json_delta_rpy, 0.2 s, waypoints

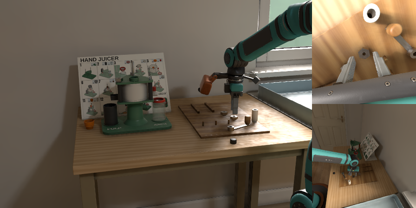R 567 27 57, 0 0 -100, -93 36 0, 42. Camera -672 712 505, 92 -25 -29, -27 -96 -3

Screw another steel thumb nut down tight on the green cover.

{"arm": {"position": {"x": 0.1, "y": 0.0, "z": -18.4}}}
